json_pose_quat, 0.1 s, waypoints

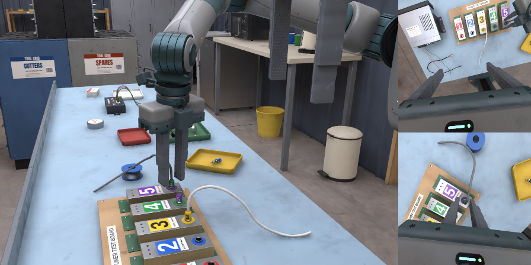R 666 -30 67, 3 -7 -100, -87 -50 1, 30. L 524 231 317, 0 0 -100, 0 -100 0, 128. Camera 739 696 417, -17 -93 -33, -98 18 0
{"right": {"position": [0.666, -0.030, 0.067], "rotation": [0.021, 0.866, -0.499, 0.030], "gripper": 0.030}, "left": {"position": [0.524, 0.231, 0.317], "rotation": [0.001, 1.000, 0.000, -0.001], "gripper": 0.128}}

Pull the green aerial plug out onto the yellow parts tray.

{"right": {"position": [0.665, -0.031, 0.059], "rotation": [0.020, 0.866, -0.499, 0.030]}, "left": {"rotation": [0.000, 1.000, 0.000, 0.000]}}
